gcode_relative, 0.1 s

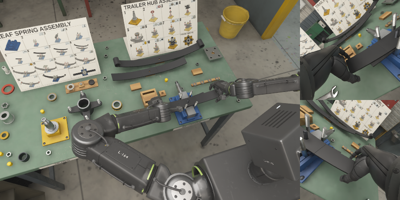R 453 -165 79, -2 14 -99, 100 0 -2, 40, tips 13 3 105, 13 76 105, 6 36 62, -8 34 55, -18 32 50. L 452 118 81, -2 -14 -99, -100 0 2, 40, tips 12 -3 105, 12 -76 106, 5 -36 62, -8 -34 55, -18 -33 50. Base. Camera 41 324 988, 45 -17 -88, -30 -95 3

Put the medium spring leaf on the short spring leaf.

T1 G91 G1 X0.0 Y0.0 Z0.0 A0.0 B0.0 C0.0 S46.9
T2 G91 G1 X0.0 Y0.0 Z0.0 A0.0 B0.0 C0.0 S47.8
